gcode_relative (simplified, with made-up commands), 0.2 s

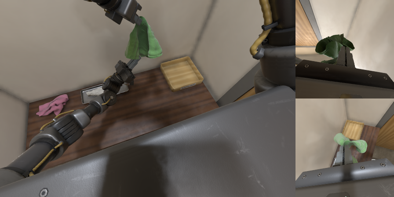R 533 -135 552, 31 -57 -76, -88 -48 0, 2. L 560 -132 357, 17 -80 58, 98 21 0, 2. Base. Camera 110 -22 820, 43 -16 -89, -34 -94 0

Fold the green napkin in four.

T1 G91 G1 X0.4 Y-3.4 Z-2.9 A2.5 B-0.3 C-2.0 S3.1
T2 G91 G1 X-1.1 Y8.2 Z0.1 A2.1 B-2.9 C1.5 S2.9
